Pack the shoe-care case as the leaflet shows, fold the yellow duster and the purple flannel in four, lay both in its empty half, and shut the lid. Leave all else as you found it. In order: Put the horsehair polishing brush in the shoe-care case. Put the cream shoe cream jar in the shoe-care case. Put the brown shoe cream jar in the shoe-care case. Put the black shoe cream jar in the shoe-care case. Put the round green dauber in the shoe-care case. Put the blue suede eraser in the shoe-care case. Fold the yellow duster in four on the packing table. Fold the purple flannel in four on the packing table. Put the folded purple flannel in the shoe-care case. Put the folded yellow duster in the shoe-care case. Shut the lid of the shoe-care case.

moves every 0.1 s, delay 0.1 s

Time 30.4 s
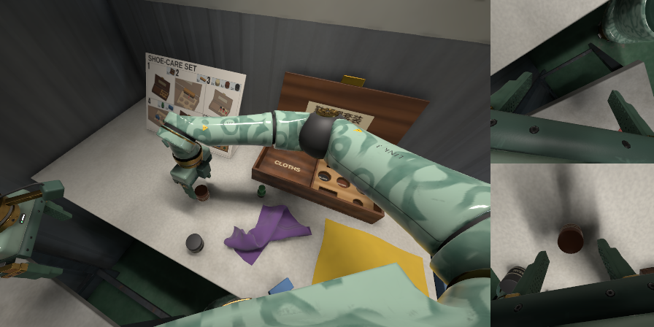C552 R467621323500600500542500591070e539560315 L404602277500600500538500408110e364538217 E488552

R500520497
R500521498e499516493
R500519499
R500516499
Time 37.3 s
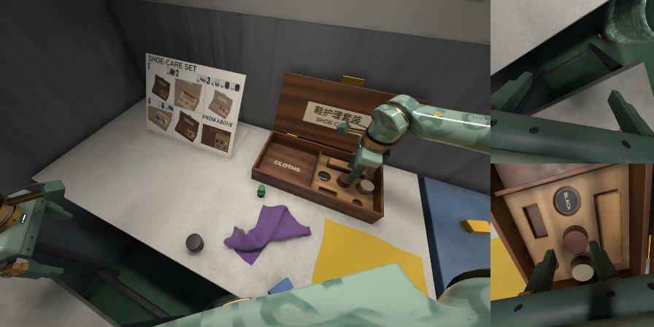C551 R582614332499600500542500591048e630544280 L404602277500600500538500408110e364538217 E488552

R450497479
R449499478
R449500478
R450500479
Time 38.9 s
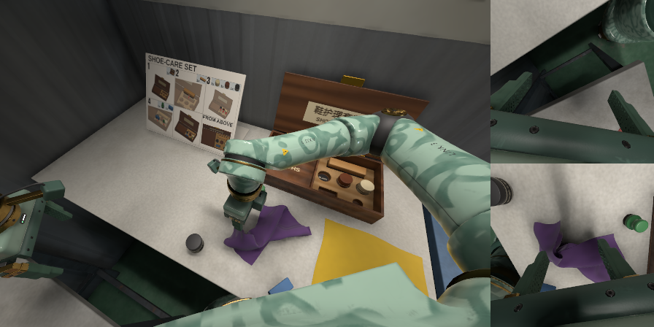C552 R496614297500600500542500591071e565561318 L404602277500600500538500408110e364538217 E488552

R450499478e444498499
R450500479
R452503480
R458507482e458499489
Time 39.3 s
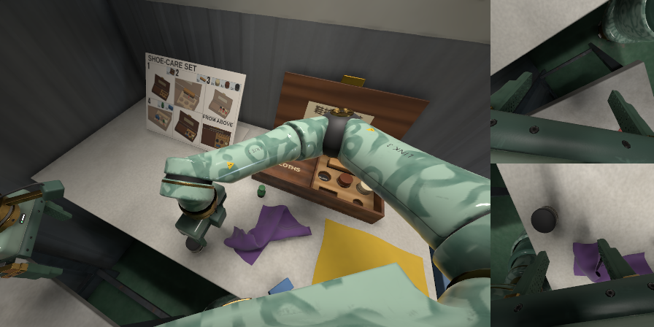C552 R475614288501600500542500591071e542561316 L405602277500600500538500408110e364538217 E488552

R473512488e474500491
R488515495
R498512500
R500505501
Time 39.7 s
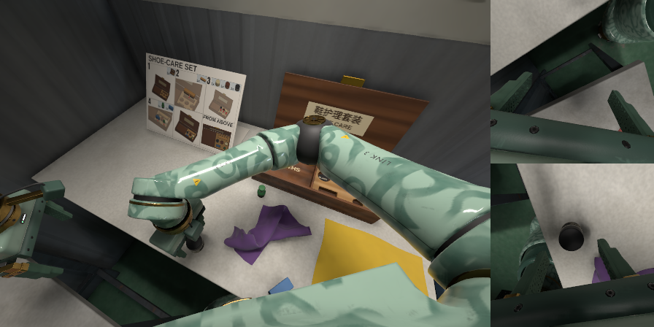C551 R468619285500600500542500591071e534562313 L404602277500600500538500408110e364538217 E488552

hold
hold
R500507499
R499515499
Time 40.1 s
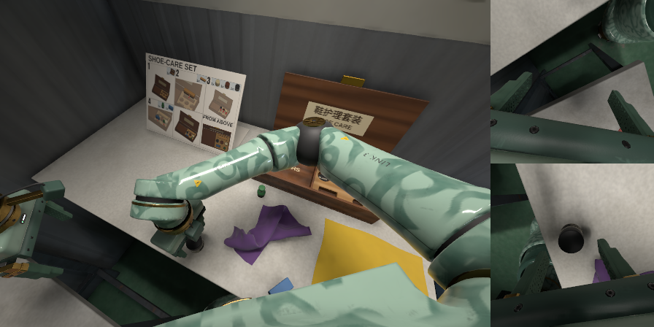C551 R468621285500600500542500591071e534563313 L404602277500600500538500408110e364538217 E488552

R499520499
R499521499
R500519499e499505498
R500515499e499501500
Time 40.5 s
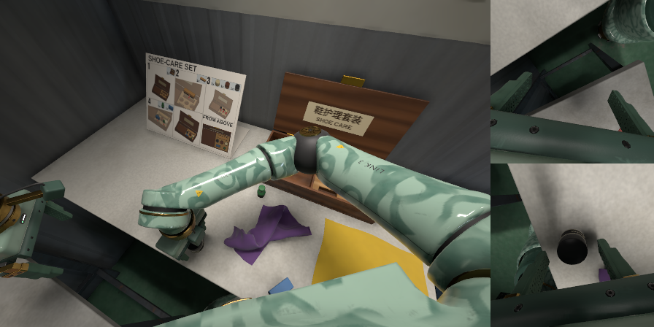C551 R467629285500600500542500591071e534567311 L404602277500600500538500408110e364538217 E488552

R500508500
hold
hold
R501499499500500500460
R501500499500500500460
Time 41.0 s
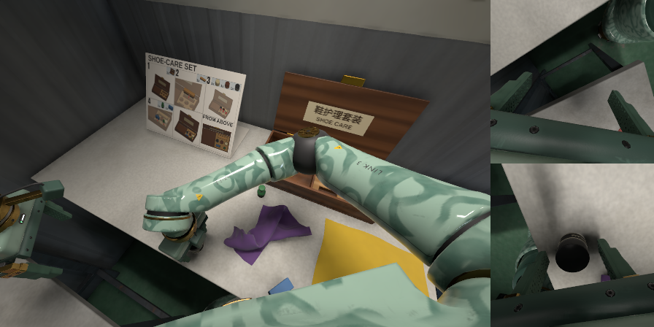C551 R467631284500600500542500591071e534567311 L404602277500600500538500408110e364538217 E488552

R500500500500500500460
R500500500500500500460
R500498500
R500489500
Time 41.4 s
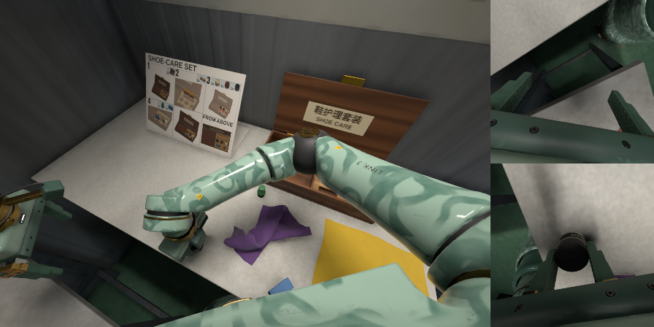C552 R467631284500600500542500591041e534566311 L404602277500600500538500408110e364538217 E488552

R500477500
R501463500
R504455502
R517459508
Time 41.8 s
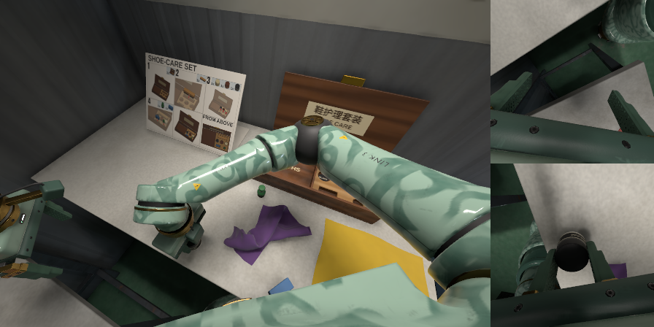C551 R468617285499600500542500591041e534558314 L405602277500600500538500408110e364538217 E488552

R531471516
R542485523
R548495525
R550500526
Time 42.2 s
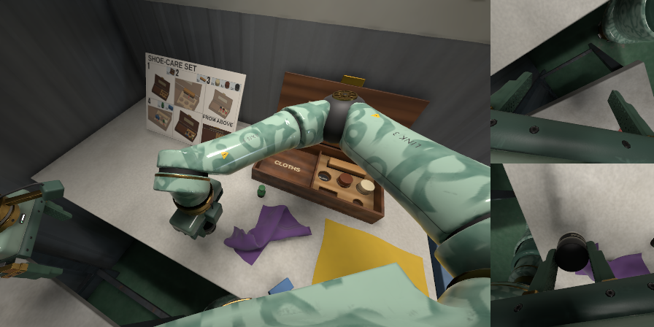C552 R483609293499600500542500591041e551552320 L404602277500600500538500408110e364538217 E488552

R550500526
R549500526e557497498
R550500526e557496494
R550500526
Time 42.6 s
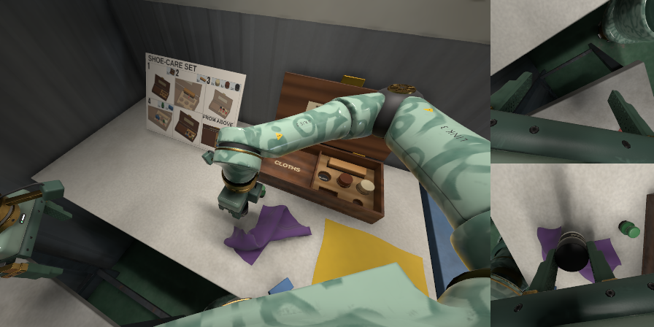C552 R504610304499600500542500591041e575550319 L404602277501600500538500408110e364538217 E488552

R550500526
R549500526
R549500525
R549500525
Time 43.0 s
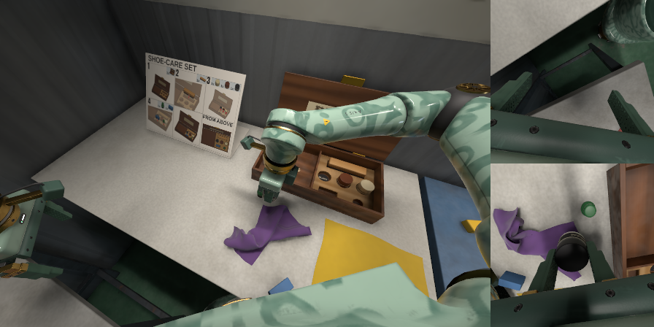C552 R525610315500600500542500591041e596546313 L404602277500600500538500408110e364538217 E488552

R549500526
R549500526
R549499526500501500500
R548499526
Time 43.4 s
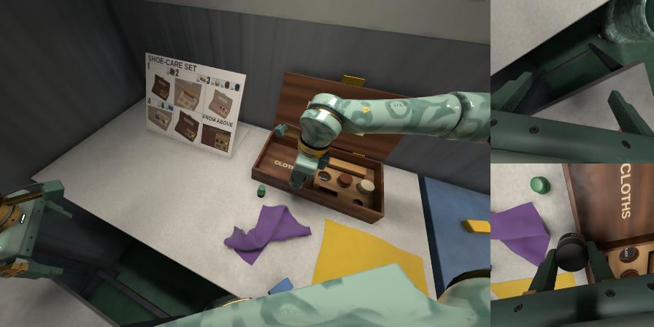C552 R545610326499600500542500591041e613543302 L404602277500600500538500408110e364538217 E488552

R548499526
R549500526
R547504525
R537517519
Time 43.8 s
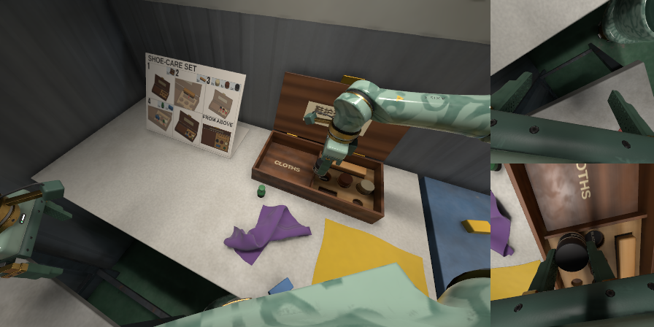C551 R565610337499600500542501591041e621541293 L404602277500600500538500408110e364538217 E488552

R524529512
R512530506 L500500500
R503524502
R500513499
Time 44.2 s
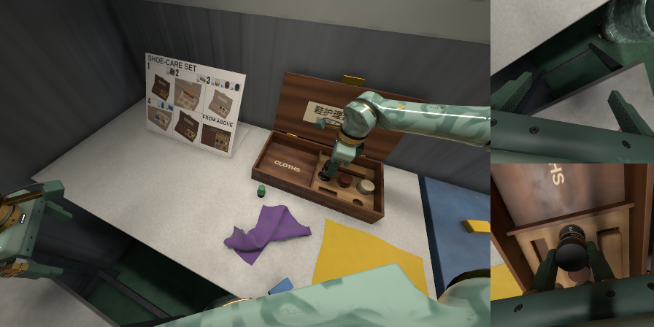C552 R572622340500600500542500591041e622545292 L405602277500600500538500408110e364538217 E488552

R499504499
hold
hold
R499505500
R498511500
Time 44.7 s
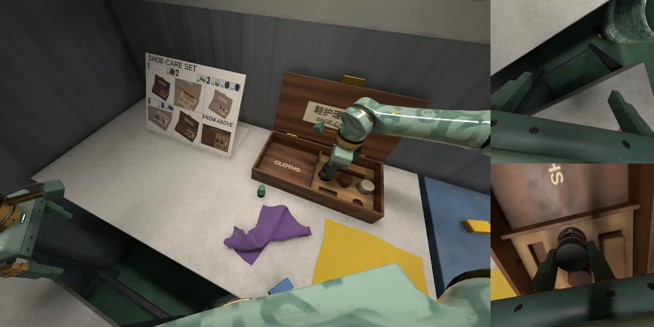C552 R572623340500600500542500591041e621546292 L404602277500600500538500408110e364538217 E488552

R498515500
R499514500500500500510
R499508500500500500507
hold
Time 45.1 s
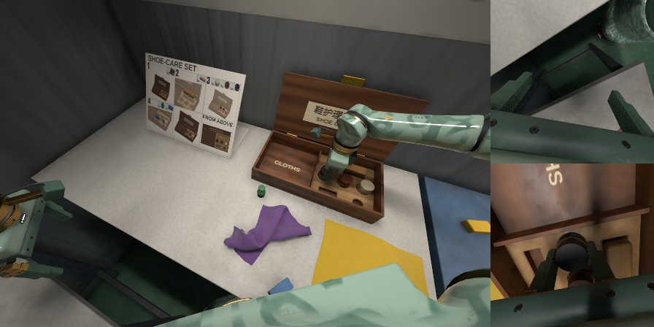C552 R571629340500600499542501591051e620548294 L404602277500600500538500408110e364538217 E488552

hold
R501498500
R501489500
R499477499500499500500
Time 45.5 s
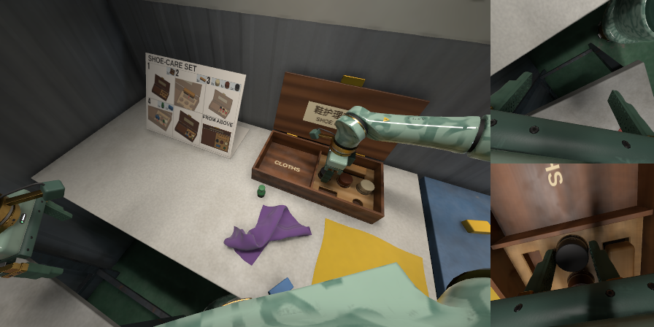C552 R572629340500600500542500591048e620547293 L404602277500600500538500408110e364538217 E488552

R495465498500497500500
R490461497500494500500
R480473494500489500500
R470489491500484500503
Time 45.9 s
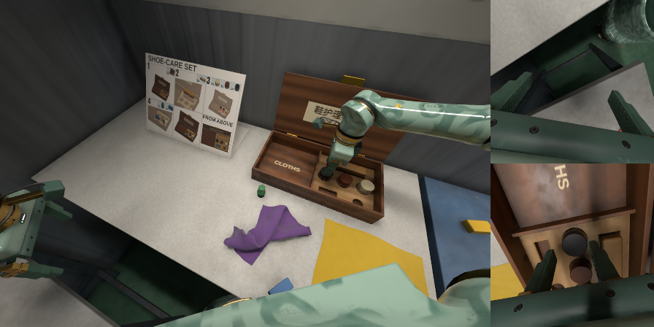C551 R569615339500600500537500593048e621543293 L404602277500600500538500408110e364538217 E488552

R465498490500481500500e484497518
R464500489499480500500
R464499489499480500500
R464499489500481500500
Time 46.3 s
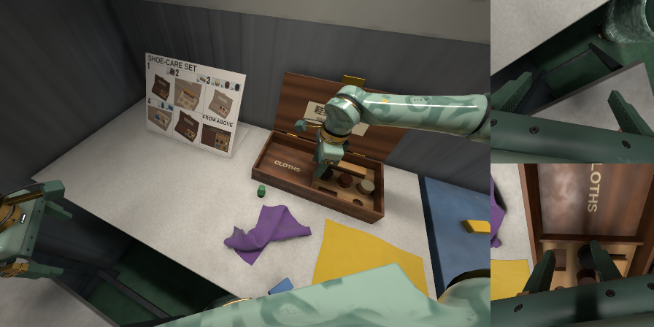C552 R554614335500600500510500599051e614542301 L405602277500600500538500408110e364538217 E488552

R465499490500481501500
R465500490500481501500
R465500490500481500500
R464500489500481500500
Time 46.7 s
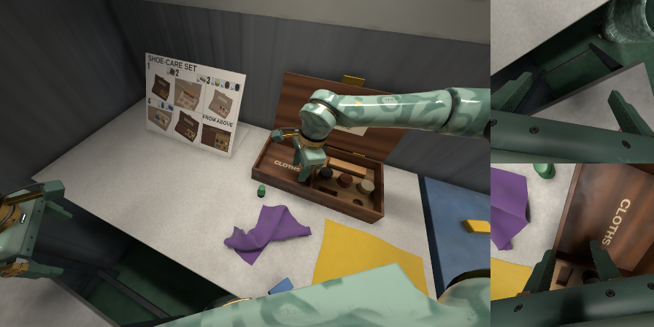C552 R539614331500600500482500598051e604543309 L404602277500600500538500408110e364538217 E488552

R465499489500481501500
R465500490500481501500
R466501490500481500500
R469503491500483500500
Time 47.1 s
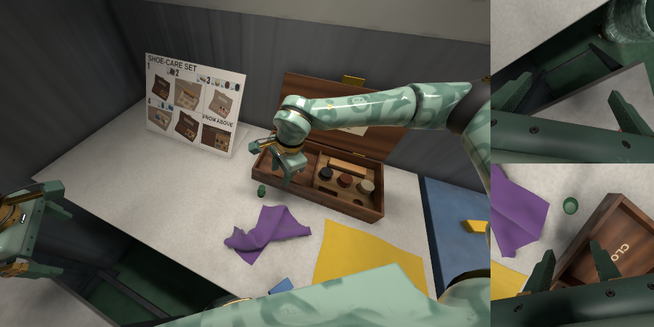C551 R524614327500600500456500590051e591543315 L404602277500600500538500408110e364538217 E488552

R478509494500488501500
R488514496500493501500
R496511498
hold
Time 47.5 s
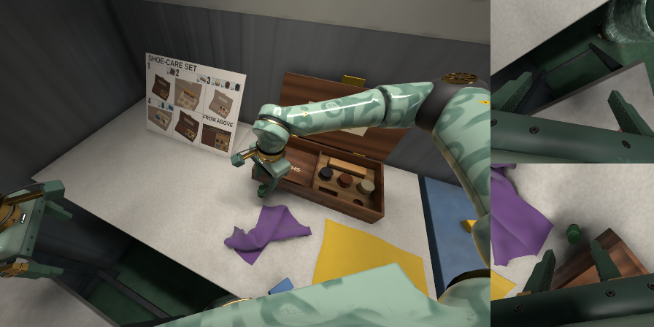C552 R516618325500600500442500582051e585545317 L405602277500600500538500408110e364538217 E488552

hold
hold
R500507500
R499515501
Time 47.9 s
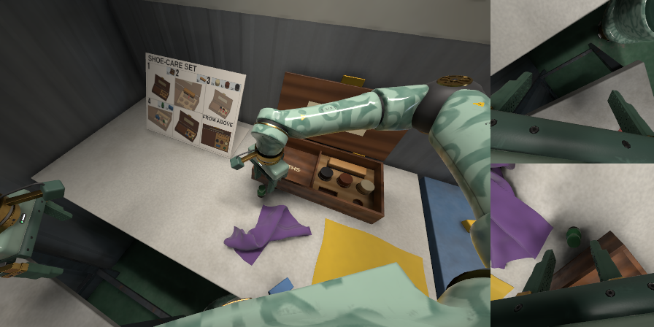C551 R516619325500600500442500582051e585546317 L405602277500600500538500408110e364538217 E488552

R499520501
R500521501
R500519500
R500515500
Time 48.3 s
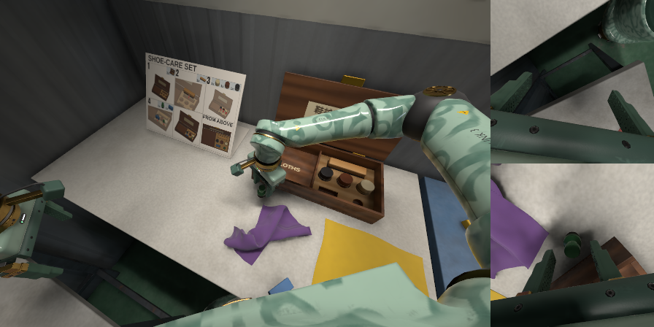C552 R516628325500600500442500582051e584551317 L405602277500600500538500408110e364538217 E488552

R500508500
hold
hold
R500499499500500500460
R500499499500500500460
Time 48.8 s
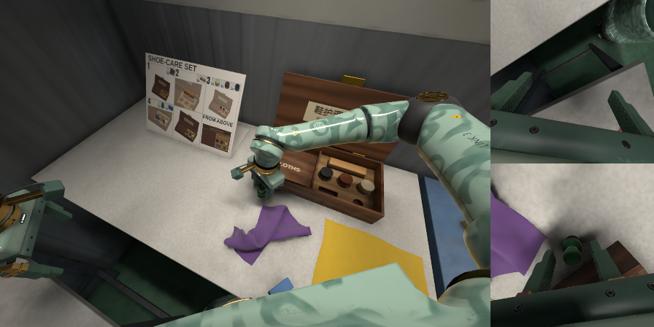C552 R516630325500600500442500582051e583552317 L405602277500600500538500408110e364538217 E488552

R500500500500500500460
R500500500500500500478
R500499500 L501500500500501500500
R500492500 L504500500500504500500
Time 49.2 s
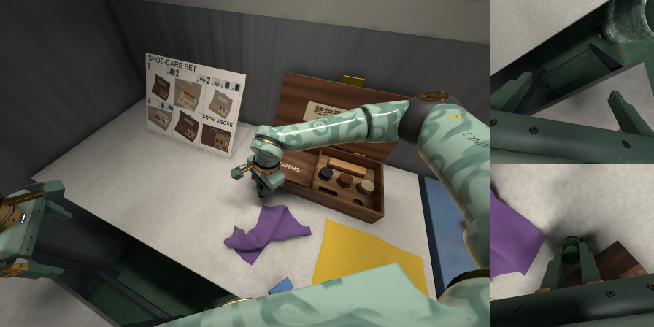C551 R515630325500600500442500582020e583552317 L405602277500600500538500408110e364538217 E488552

R500482500 L508501500500508500500
R501471500 L512502499500512500500
R501465499 L515502499500515500500
R500469500 L518502500500518500500
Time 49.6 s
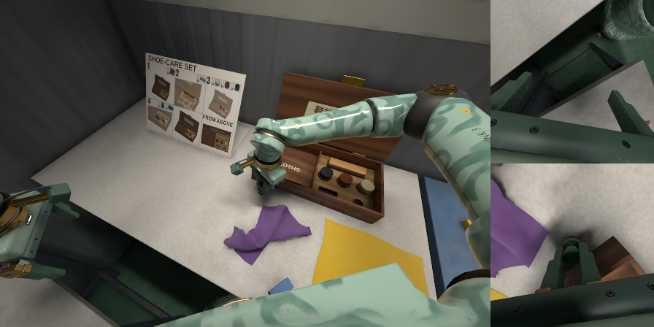C552 R516621325500600500442500582020e585546317 L408603277500600500525500403110e364538220 E488552

R500478500 L519503500500519500500
R500489500 L519503500500519500500
L518503500500519500500
L518503501501519500500
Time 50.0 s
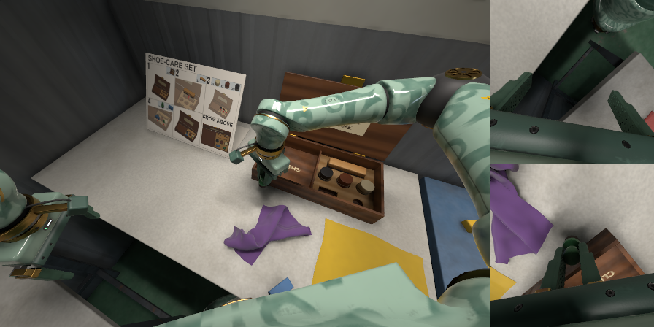C552 R516613325500600500442500582020e586542318 L416604277500600500498500400110e365539227 E488552

L518503502501519500500e503499519
L518503503500519500500
L517502504500519500500
L517503504500519500500
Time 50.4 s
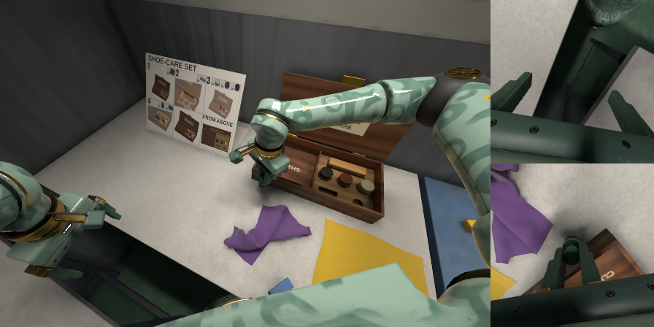C552 R515614325500600500442500582020e585542318 L423606278500600500470500404110e366539236 E488552

L518503504500519500500
L519503504500518500500
L519502503500518500500
L519502502500519499500
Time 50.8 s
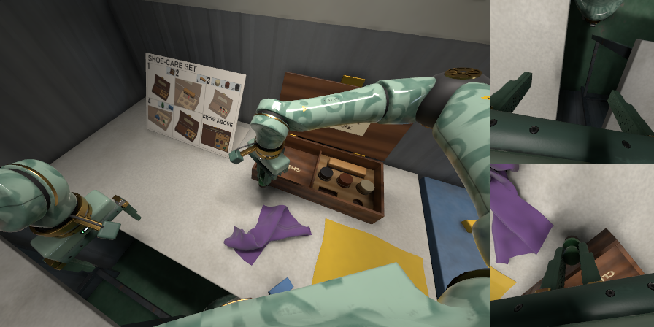C552 R516614325500600500442500582020e585542318 L431607279500600500446500416110e369541245 E488552

L519503501500519499500
L519503501500519500500
L520503501501519500500
L520503500501519500500
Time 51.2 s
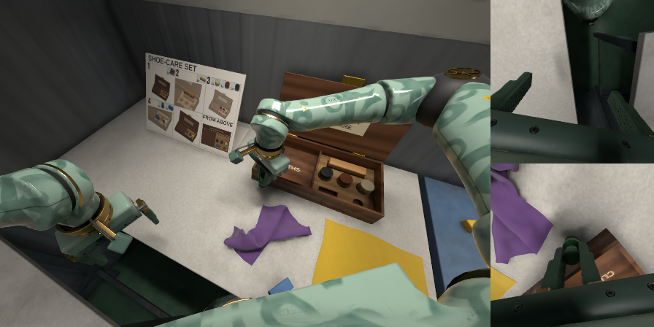C552 R516614325500600500442500582020e585542318 L439608280500600500424500435110e373543254 E488552

L520503498500518500500
L519503498500519500500
L519503498500519500500
L519503497500519500500
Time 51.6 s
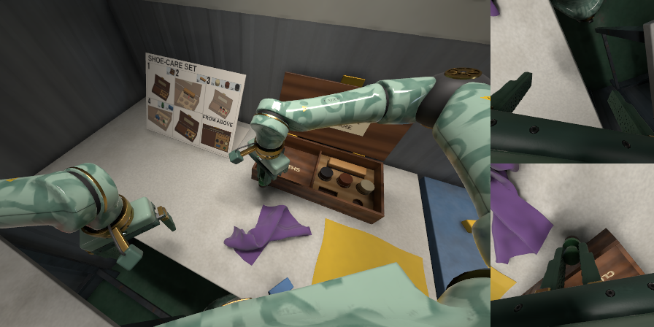C552 R515614325500600500442500582020e585542318 L447610280500600500409500458110e378545262 E488552

L519503496500518500500
L519503496500519499500
L518503495500519499500
L518503495500519500500
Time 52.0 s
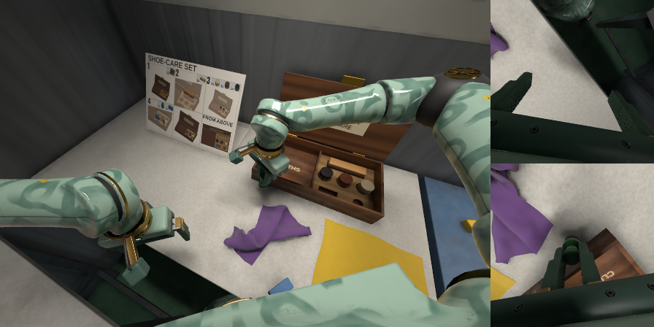C552 R515614325500600500442500582020e585542318 L455611278500600500401500484110e384548269 E488552

L518503495500519500500
L518502496500519500500
L518502498500518500500
L517503500500518500500
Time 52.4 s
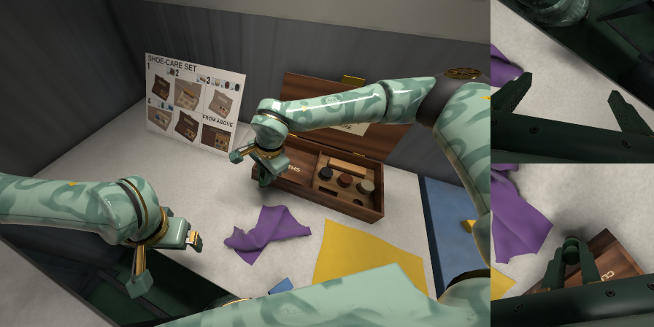C552 R515614325500600500442500582020e585542318 L462612276500600500401500512110e391550276 E488552

L516503500500516500500
L513502499500513499500
L509501499500509499500
hold
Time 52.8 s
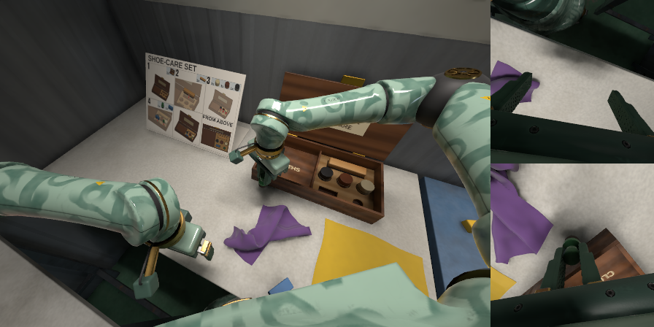C552 R515614325500600500442500582020e585542318 L468614276501600500406501533110e396552280 E488552

L501500500501501500500
hold
L501500500500500500500
hold
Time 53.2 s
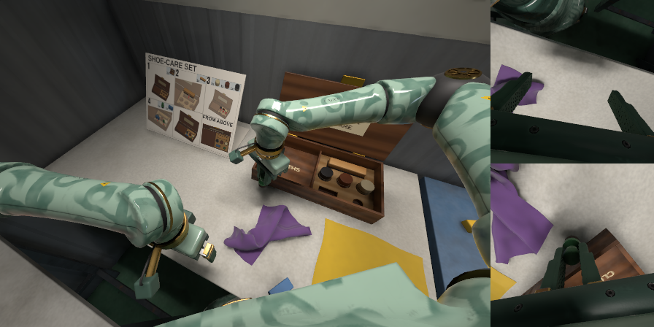C552 R515614325500600500442500582020e585542318 L469614277501600501406500535110e397552280 E488552

L500499500
hold
B498499494
L500500499 B495498483
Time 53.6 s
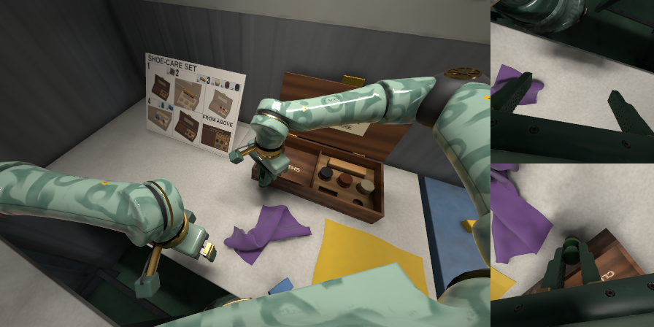C552 R516614325500600500442500582020e586542317 L469614277501600500406501535110e397552280 E488552

B492497470
B488496457
B485494446
B483493437
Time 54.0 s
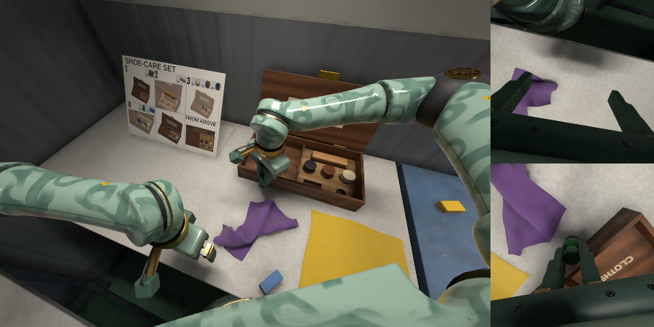C552 R516614325500600500442500582020e586542317 L469614276501600500406501535110e397552280 E488552

R501499499 B481493430
B479493425
B478492421
B477492420
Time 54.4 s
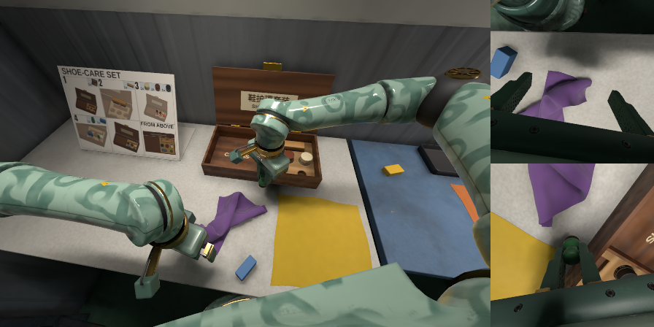C552 R516614325500600500442500582020e586542318 L469614277501600500406501535110e397552280 E488552

B478492423
B479492427
B481493433
B484494440
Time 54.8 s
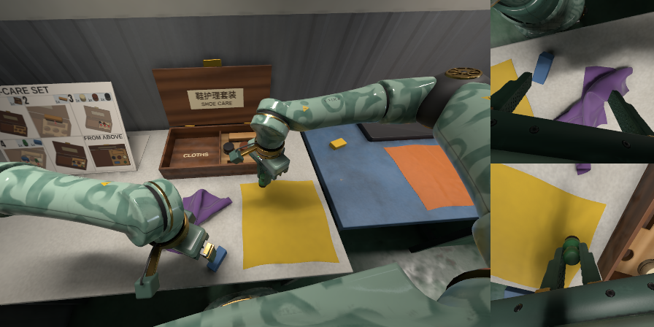C552 R515614325500600500442500582020e585542318 L469614277501600500406500535110e396552280 E488552

B487495451
B489496462
B493497475
B497499488
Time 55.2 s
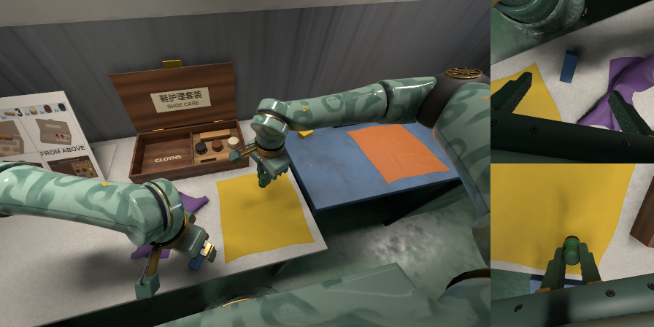C551 R515613325500600500442500582020e585542318 L469614277500600500406500535110e396552280 E488552

hold
hold
hold
hold
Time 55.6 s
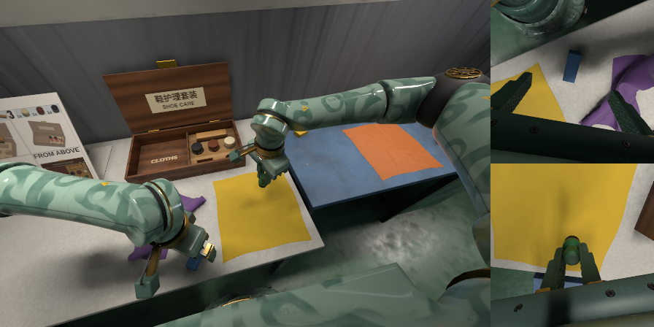C552 R516614325500600500442500582020e586542318 L469614277501600500406501535110e397552280 E488552

hold
hold
R499489501 L500508499500500500460
R496480504500501500500 L501515499500501501460
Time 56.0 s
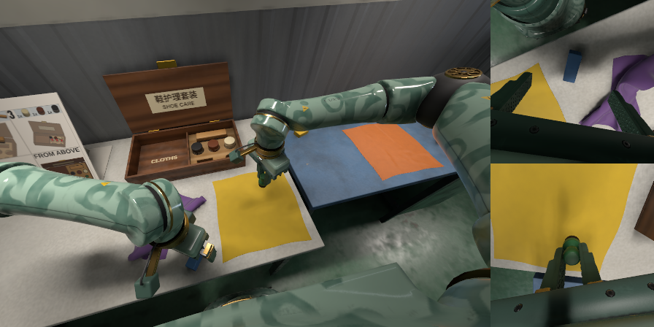C552 R515612325500600500442500582020e586542318 L469615277501600500406501535092e396553280 E488552

R487478516500505500500 L501519499500501501462
R477483529500509500500 L500517500
R470490539500511500500 L499511500
R467496542501512500500
